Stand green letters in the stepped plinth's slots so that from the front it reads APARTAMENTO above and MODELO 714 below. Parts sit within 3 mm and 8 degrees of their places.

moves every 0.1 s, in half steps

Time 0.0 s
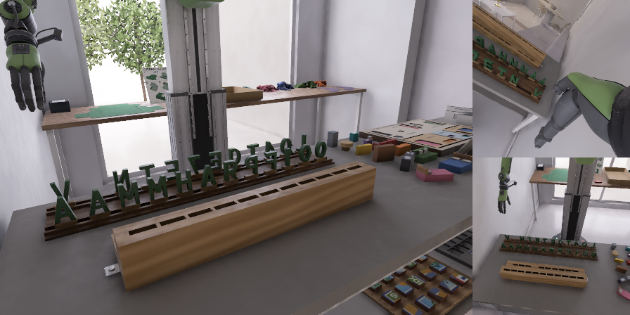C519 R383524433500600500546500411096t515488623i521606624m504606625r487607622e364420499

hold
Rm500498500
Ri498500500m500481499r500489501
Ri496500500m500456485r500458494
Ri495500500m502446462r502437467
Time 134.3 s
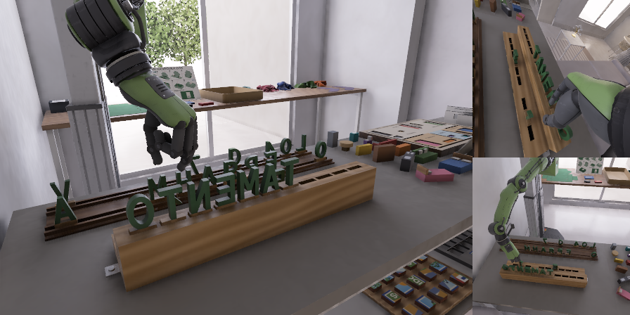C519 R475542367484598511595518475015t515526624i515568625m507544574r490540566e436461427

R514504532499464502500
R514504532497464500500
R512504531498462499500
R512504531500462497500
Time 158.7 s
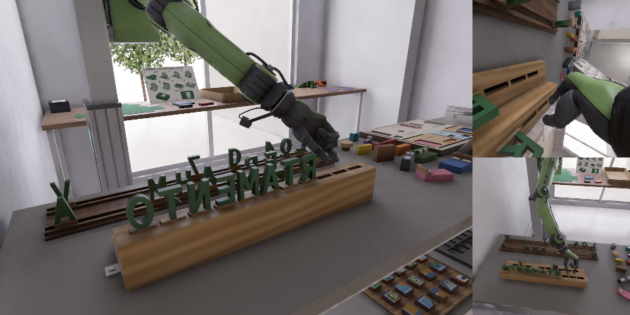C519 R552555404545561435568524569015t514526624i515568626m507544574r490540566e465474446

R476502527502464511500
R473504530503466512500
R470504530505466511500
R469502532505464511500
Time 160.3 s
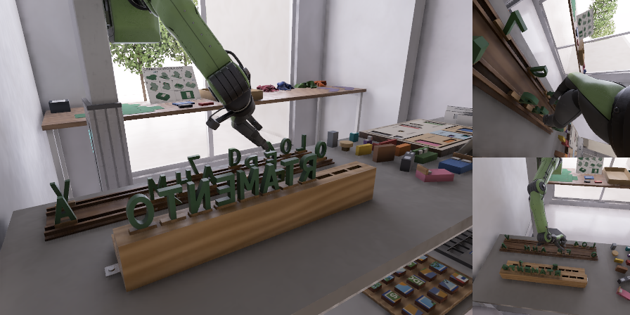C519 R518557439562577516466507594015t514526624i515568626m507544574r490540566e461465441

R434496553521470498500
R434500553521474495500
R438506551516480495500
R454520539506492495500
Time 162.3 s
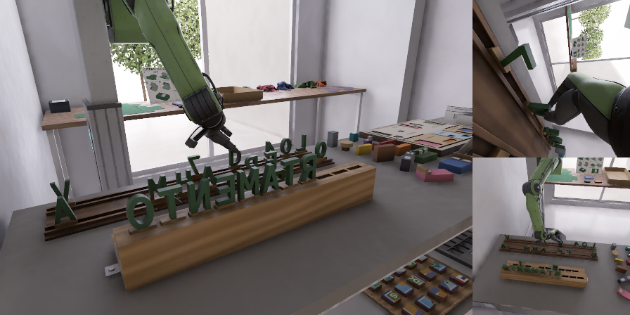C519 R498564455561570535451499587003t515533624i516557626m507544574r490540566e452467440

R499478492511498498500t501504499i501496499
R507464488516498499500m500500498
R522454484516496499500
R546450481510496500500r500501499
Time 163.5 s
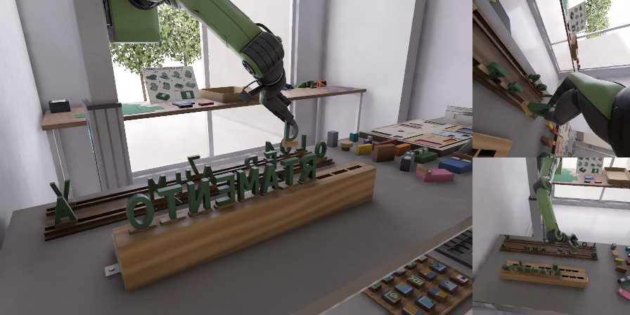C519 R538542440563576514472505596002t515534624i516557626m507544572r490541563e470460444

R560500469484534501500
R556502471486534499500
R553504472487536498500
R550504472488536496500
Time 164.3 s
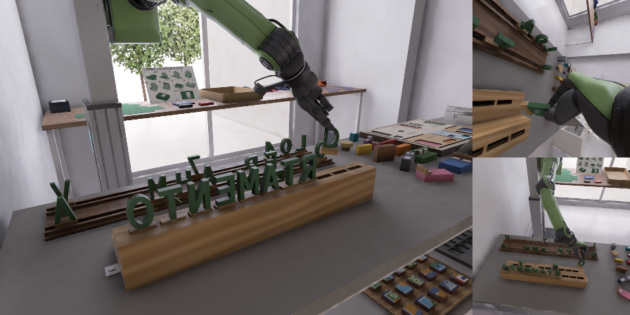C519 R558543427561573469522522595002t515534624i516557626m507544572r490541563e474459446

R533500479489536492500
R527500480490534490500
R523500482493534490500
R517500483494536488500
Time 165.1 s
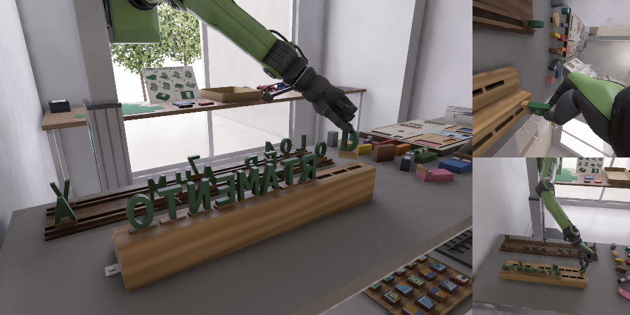C519 R566542417543558431573523564002t515534624i516557626m507544572r490541563e473462446

R501498488497536488500
R495496489497534488500e492522501
R494496491497534488500
R493498492498534486500
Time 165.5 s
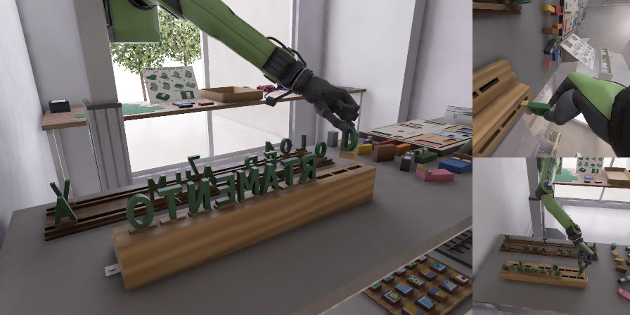C519 R565541414528553420589516542002t515534624i516557626m507544572r490541563e471467446

R491498491498536489500
R490496493498536489500
R488496496500536490500
R486494495500536490500
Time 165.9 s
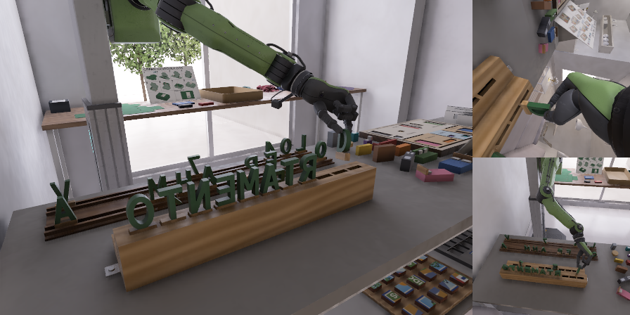C519 R562541412512552415598509520002t515534624i516557626m507544572r490541563e470474448

R484492495499536492500
R481494496500536493500
R481494496502536494500
R481496496502536494500
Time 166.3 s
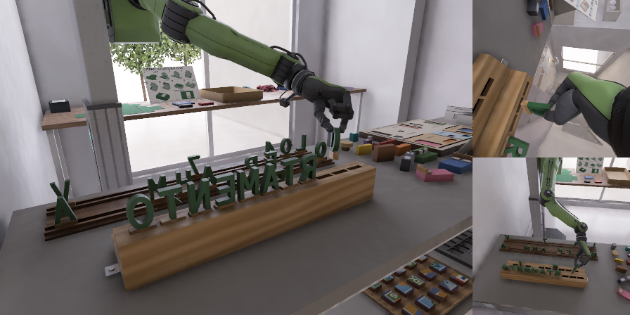C519 R557540411489553416599503489002t515534624i516557626m507544572r490541563e471480451

R480496497504536495500
R477496498504538495500
R477498498504538495500
R475500497505536496500
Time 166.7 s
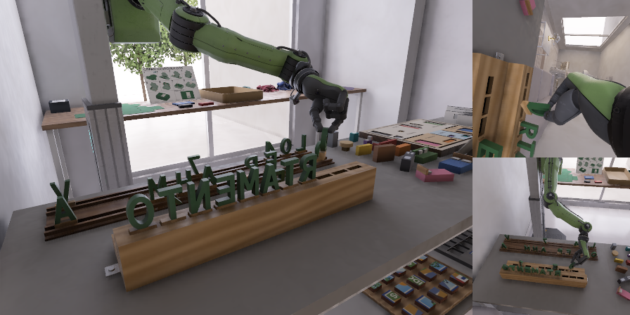C519 R551540411468556424592500462002t515534624i516557626m507544572r490541563e474485456

R475502497505536496500
R476504495505536496500
R475506497508536496500
R475510497506536495500
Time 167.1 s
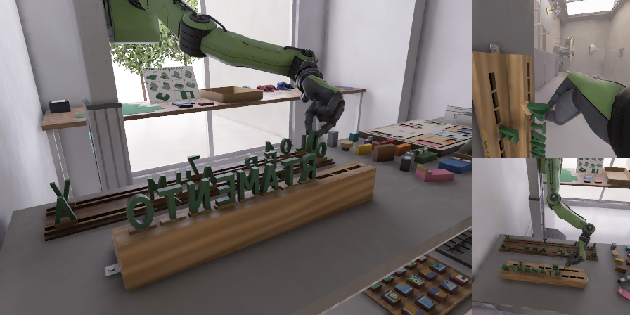C519 R546541410453561436581500441002t515534624i516557626m507544572r490541563e478488461

R475512494508536493500
R473516493508536493500
R473518493506536492500
R473520493506532492500
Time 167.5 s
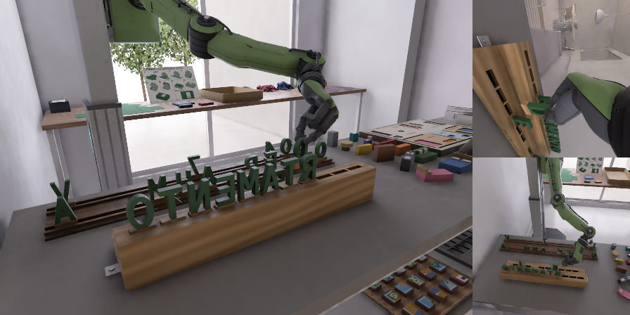C519 R539546409441568457559500419002t515534624i516557626m507544572r490541563e483489466

R476518492506528492500
R484512495505520494500
R493506500501510496500
hold
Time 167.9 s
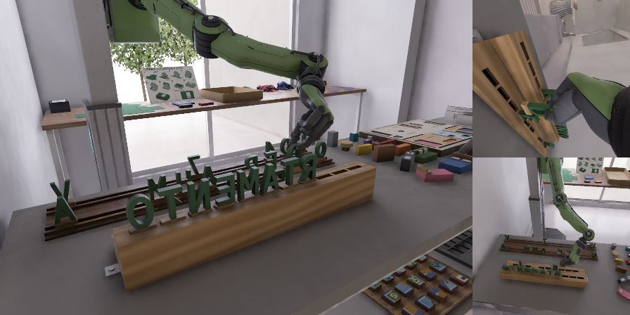C519 R536548409439571466549500413002t515534624i516557626m507544572r490541563e487489469

hold
R500498500
hold
R500500500
R500510500e500510500
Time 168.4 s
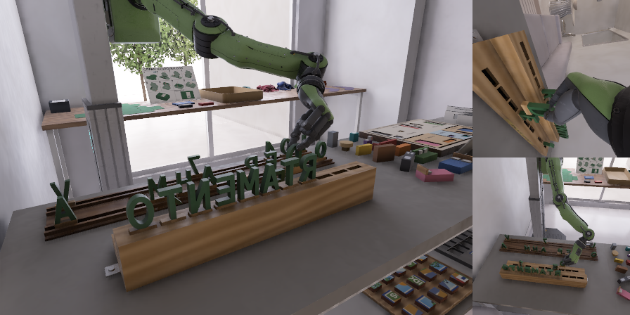C519 R536548409439571466549500413002t515534624i516557626m507544572r490541563e486489468

R500524500e500526500
R500536500e500538500
R500536500e500538500
R500526500e500528500
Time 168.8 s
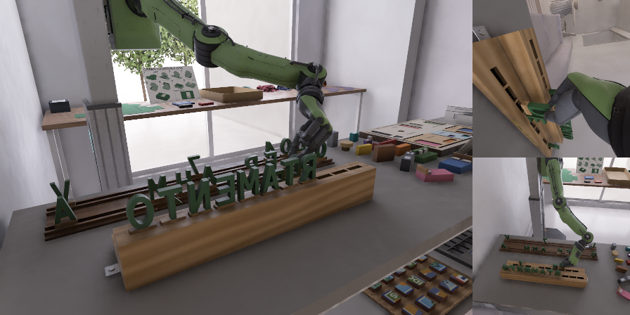C519 R536554409439571466549500413002t515534624i516557626m507544572r490541563e486496468

hold
hold
hold
hold
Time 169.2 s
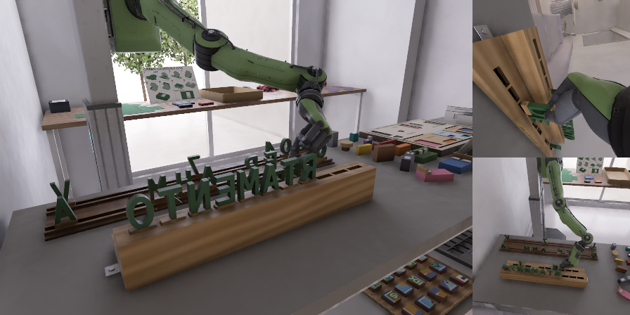C519 R536556409439571465549500413002t515534624i516557626m507544572r490541563e486497468

hold
hold
hold
R499498502497498500500
R499496502494496501500
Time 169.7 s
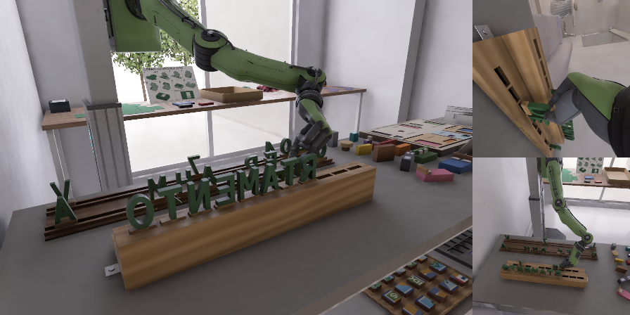C519 R536556409439571465549499413002t515534624i516557626m507544572r490541563e486497468

hold
hold
hold
hold
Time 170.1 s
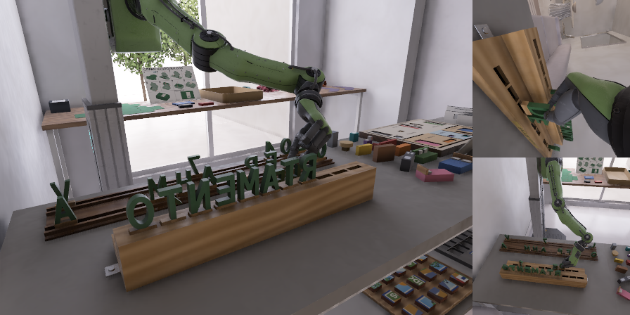C519 R536556409439570463550498414002t515534624i516557626m507544572r490541563e485498467

hold
hold
hold
R500498500498500499500
R501496498
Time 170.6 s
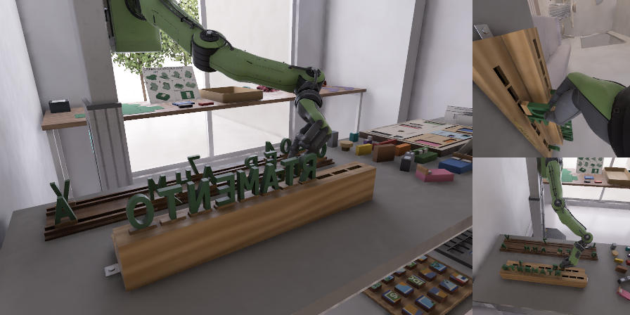C519 R536556409439570463550497414002t515534624i516557626m507544572r490541563e485498467

R501496498498500499500
hold
hold
hold
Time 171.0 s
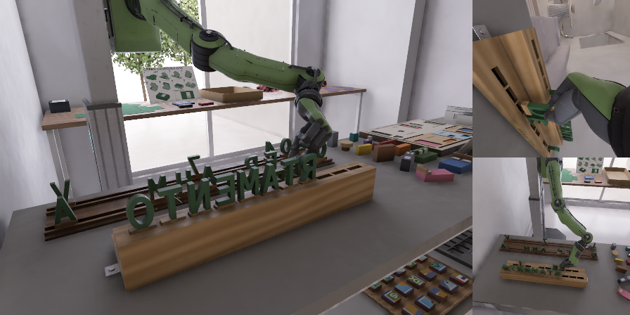C519 R536556409440570462550497414002t515534624i516557626m507544572r490541563e485498467

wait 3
R499500502
hold
R499500502500500503500
hold
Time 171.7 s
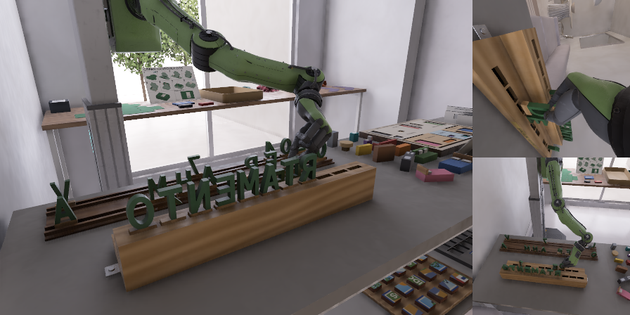C519 R536556409440570462550497414002t515534624i516557626m507544572r490541563e485498467

R500498500500500500500
hold
hold
R499500502
hold
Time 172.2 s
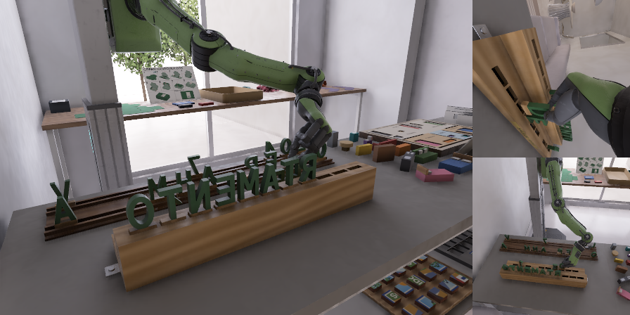C519 R536555409439570462551497414002t515534624i516557626m507544572r490541563e485498467

hold
hold
R500504500
R500512500e500514500
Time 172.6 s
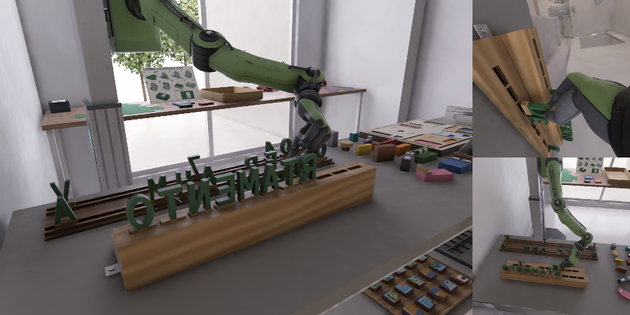C519 R536556409439570462551497414002t515534624i516557626m507544572r490541563e485498467

R502520501e500524500
R502518501e500522500
hold
R500500500
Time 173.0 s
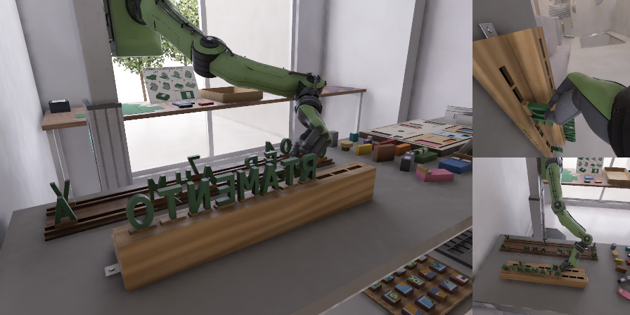C519 R536559409439570462551497414002t515534624i516557626m507544572r490541563e485501467

hold
hold
hold
R500502500
R499506502e498508499
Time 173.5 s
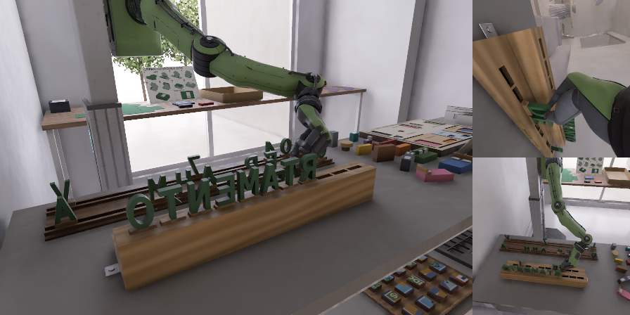C519 R536559409439570462551497414002t515534624i516557626m507544572r490541563e485501467

R499512502e498514499
R500510500e500512500
hold
hold
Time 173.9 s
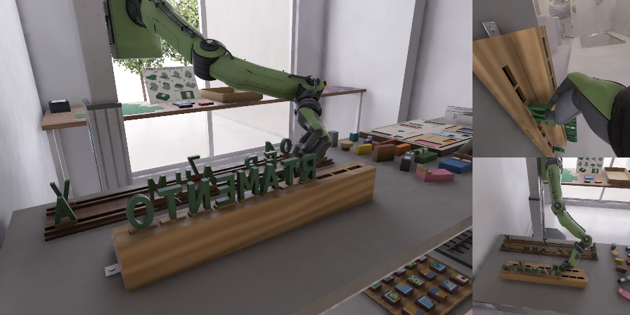C519 R536561409439570462551497414002t515534624i516557626m507544572r490541563e485503467

hold
Rt500501500i500498500
Rt500499500i500501500
Rt500498500i500502500
Rt500497500i500503500
Rt500496500i499504500
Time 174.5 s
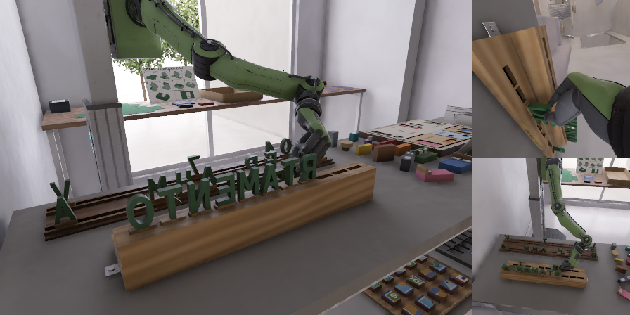C519 R536561409439570462551497414006t515531624i516559626m507544572r490541563e485503467

Rt500493500i499510500m500500501r500500501
Rt500496500m500500502r500499502
hold
hold
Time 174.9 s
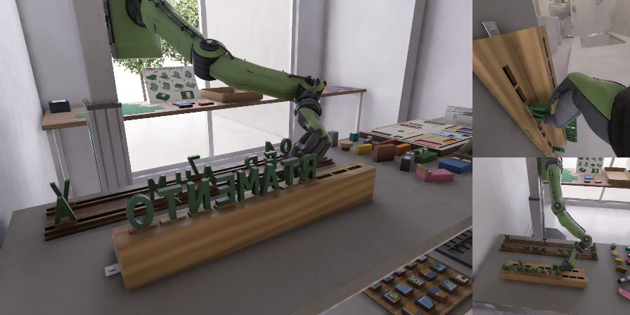C519 R536561409439570462551497414015t515526624i515568626m507544574r490540565e485503467

Ri499500499r500500501
Rm499500501
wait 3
R500494500
R500482500e500482500
R500466500e500466500
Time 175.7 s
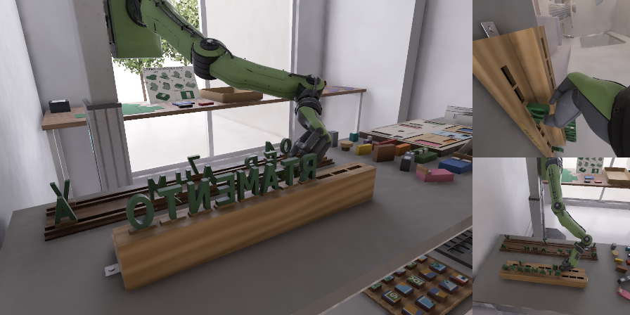C519 R536560409439570462551497414015t515526624i515568625m506544574r490540566e485502467

R497452500e498456499
R496444502e500454497
R499448502e500454497
R499456502e500456500
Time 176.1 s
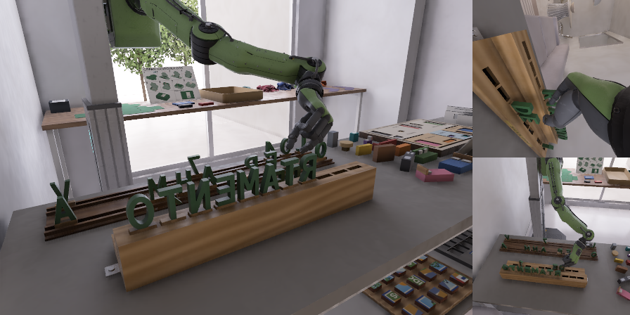C519 R536548409439569462550497414015t515526624i515568625m506544574r490540566e485492467

R497456500e500456500
R497458500e500458500
R497470500e499464502
R499486502
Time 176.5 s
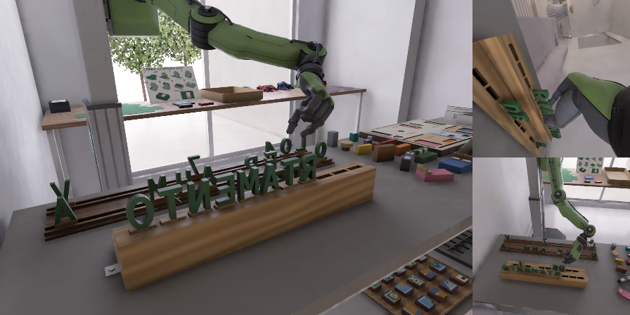C519 R536540409439570462551497414015t515526624i515568625m506544574r490540566e485482467

R500498500
hold
hold
hold
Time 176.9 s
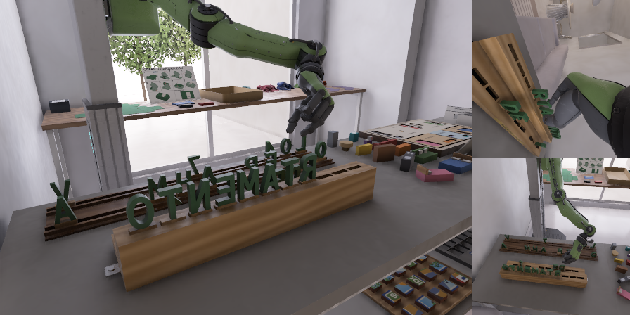C519 R536540409439570462551497414015t515526624i515568625m506544574r490540566e485482467

R514508532501498491500
R529518566501498481500
R535524585502498477500
R535524590506496475500
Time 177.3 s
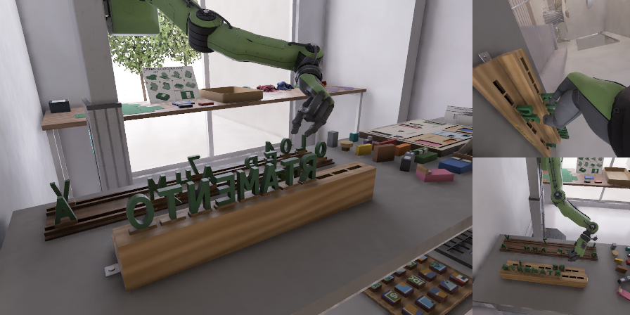C519 R541544420448577462551492414015t515526624i515568625m506544574r490540566e482486468

R534524592508496471500
R530522594510496470500
R529518596512496469500
R528516597514496471500
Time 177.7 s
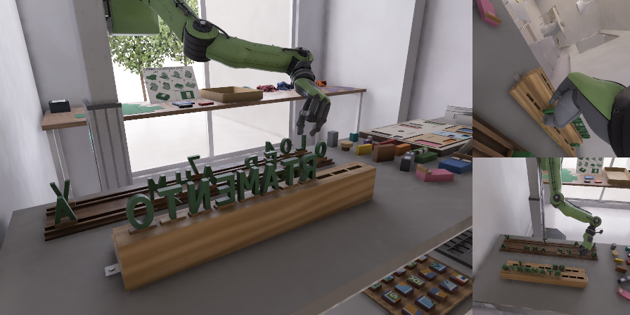C519 R548548438465587466552487415015t515526624i515568625m506544574r490540566e479491470

R525516598517496470500
R521514597518498469500
R518514595520498470500
R516512591521498471500
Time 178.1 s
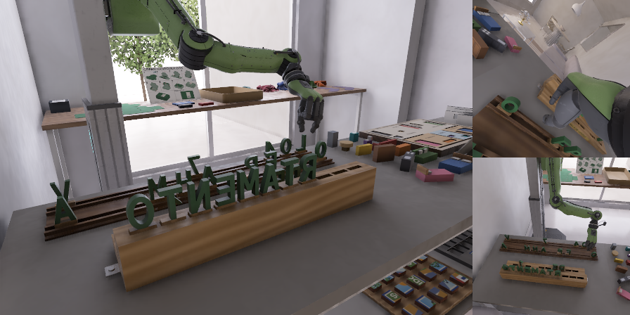C519 R554552462490597479551487415015t515526624i515568625m506544574r490540566e475497473

R514512589523498472500
R511512587524500473500
R507516582525500476500
R506522574524500481500
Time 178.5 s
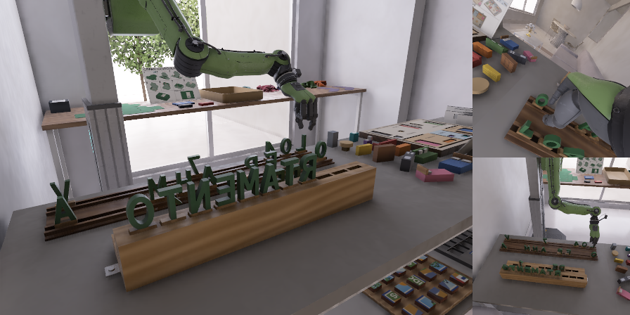C519 R557554479508600494549491413015t515526624i515568625m506544574r490540566e471502476

R503532550519500487500
R502540524514500495500
R501538508508498499500
R502530501504498501500
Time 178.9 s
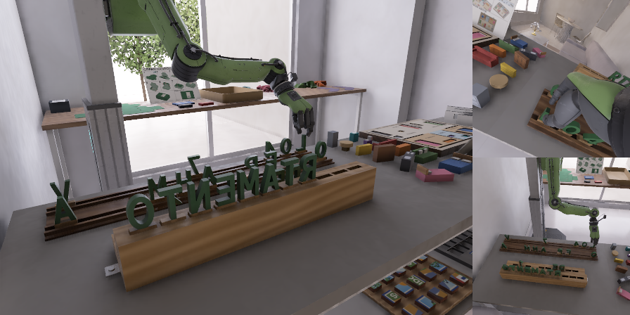C519 R558562489516598508549499413015t515526624i515568625m506544574r490540566e468505480

R500518500
hold
hold
hold
Rt500505500i500496500
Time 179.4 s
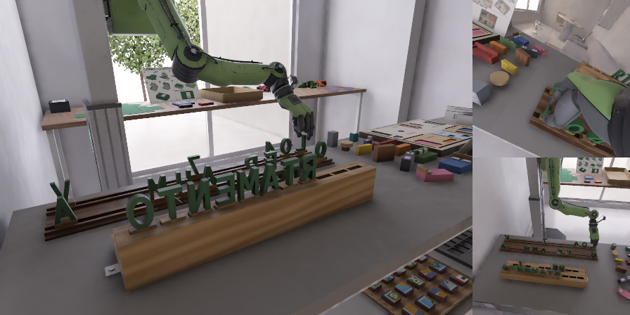C519 R558564489515599508549500413015t515526624i515568625m506544574r490540566e468506481

hold
Rt500505500i500496500
Rt500505500i500496500
Rt500505500i500496500
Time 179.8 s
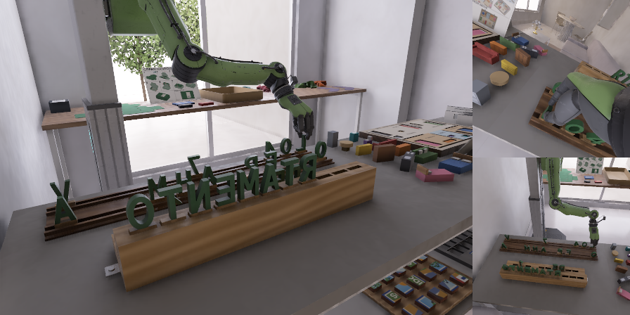C519 R558564489515599508549500413006t515532625i515563625m506544574r490540566e468506480

Rt500505500i500496500
Rt500505500i500496500
Rt500505500i501495500
Rt500502499i500498499m500500499r500500499
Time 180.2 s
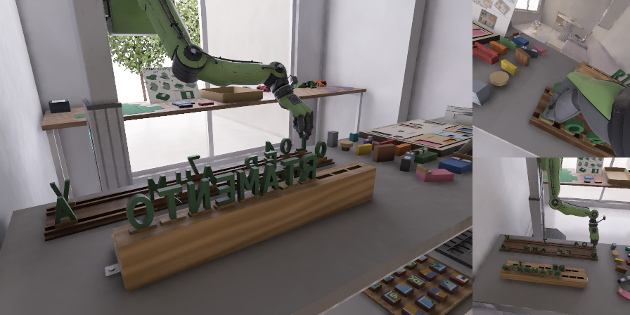C519 R558564489515599508549500413001t515536625i516560626m506544574r490540566e468506480

Rm500500498
R499492502r500500498
R500476503497500500500m500500498
R500458503496500499500
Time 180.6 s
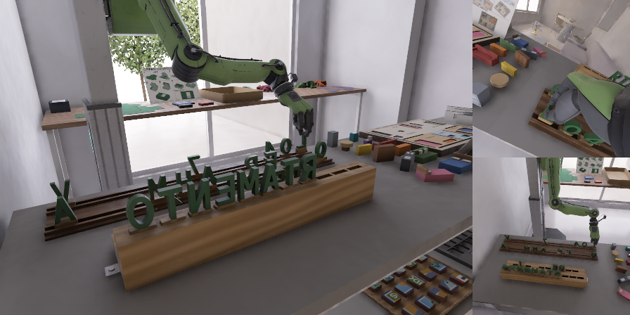C519 R558561489515599507549499413001t515536624i516560625m506544572r490540564e469505480

R499444504494502498500
R499434502492502497500
R500424500491504496500
R498440499492504497500
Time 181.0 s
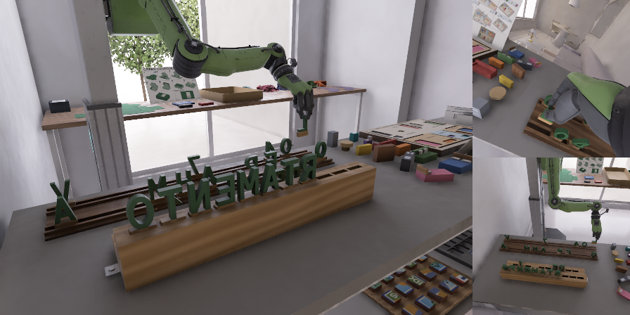C519 R558546489518598501547492412001t515536624i516560625m506544572r490540564e470502476

R500472500
R500494500
hold
hold
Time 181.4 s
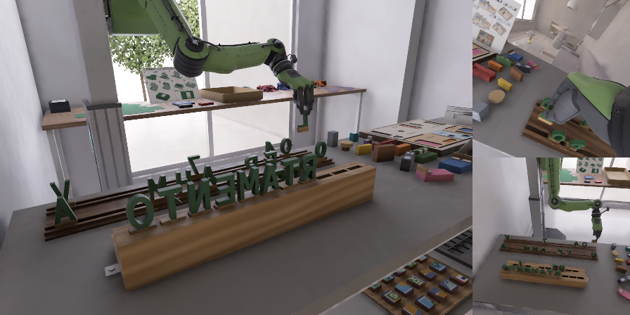C519 R558544489518598500547491412001t515536624i516560625m506544572r490540564e471501475

B503500498
B511500494
B524500487
B536499481
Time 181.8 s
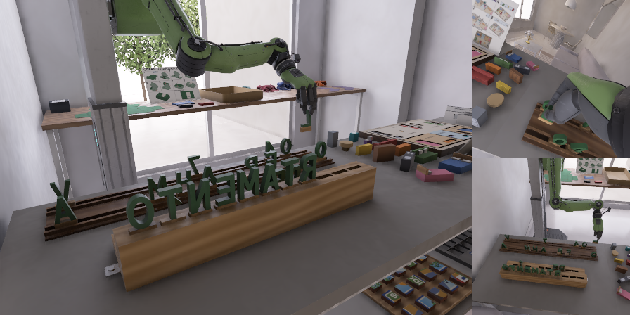C519 R561544487518598500544491411001t515536624i516560625m506544572r490540564e474501476

B546499475
R504504501 B554499472
B560498468
B564498465
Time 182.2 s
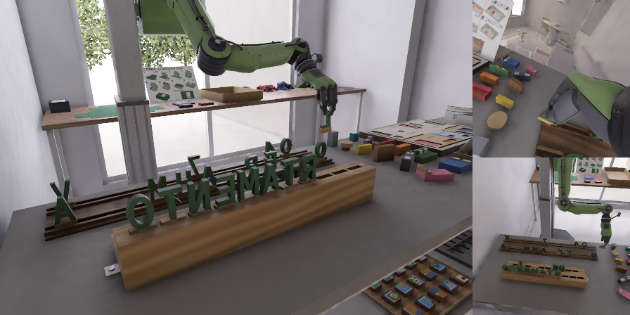C519 R577544483518598498536491407001t515536624i516560625m506544572r490540564e487501480

B564498466
B562498467
B557498468
B550499473
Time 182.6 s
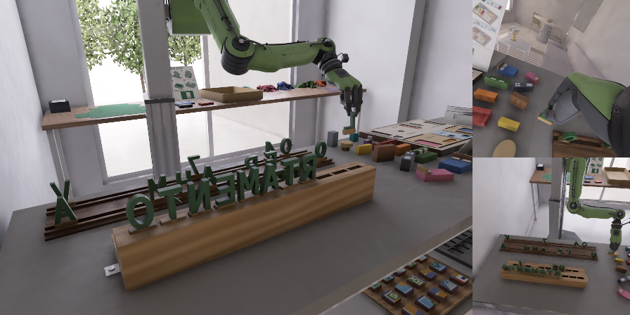C519 R594545478517598496526491404001t515536624i516560625m506544572r490540564e504501484

B540499478
B530499483
R497496500 B518500490
B506500496
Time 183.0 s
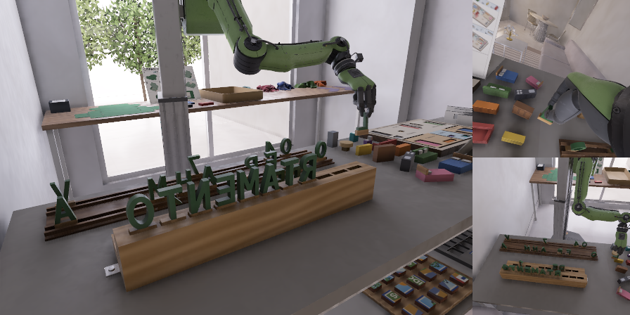C519 R601545475517598495522492403001t515536624i516560625m506544572r490540564e513501485

B500500489
B500500473
R497500498 B502500456
R500502497 B503500444
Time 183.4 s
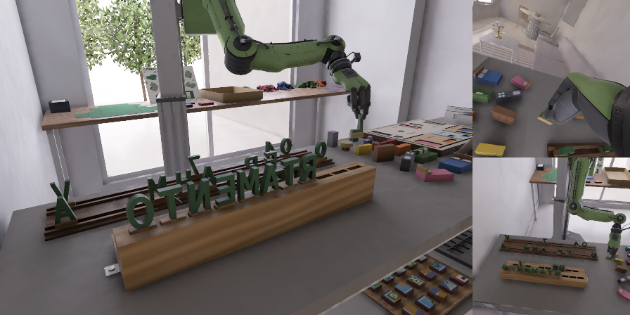C519 R593544466517598494515491402001t515536624i516560625m506544572r490540564e507501481

B503500436
B503500431
R497498500 B503500430
B503500433
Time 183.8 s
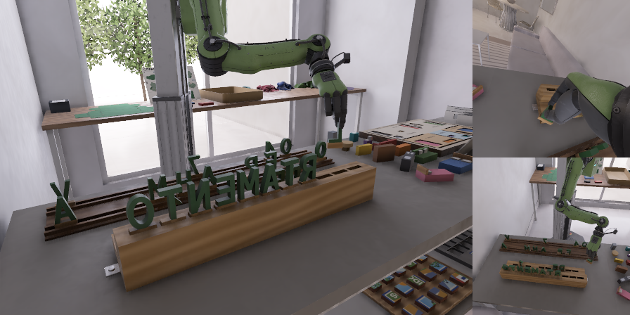C519 R566544439515598490493491401001t515536624i516560625m506544572r490540564e488501474

B503500440
B503500451
B502500465
Rt501502499i500499500 B501500480
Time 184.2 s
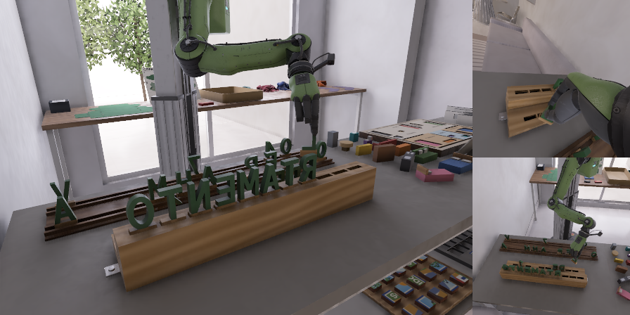C519 R549545426514598488480491402001t515536624i516560625m506544572r490540564e474501472

R500498503
R503498502
hold
R500500500
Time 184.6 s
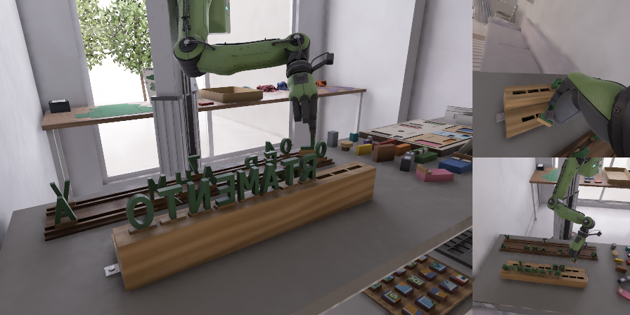C519 R548544426514598488479492403001t515536624i515560625m506544572r490540564e473501472

hold
hold
hold
R470492480490498497500
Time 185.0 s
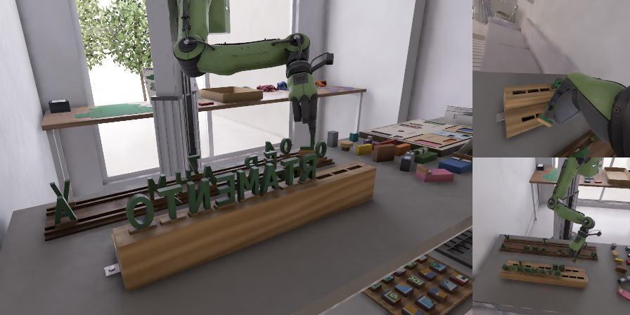C519 R547544425514598488479491403001t515536624i516560625m506544572r490540564e473501472

R438486460478494496500
R419484448474488498500
R418484443474484501500
R426488441478480506500
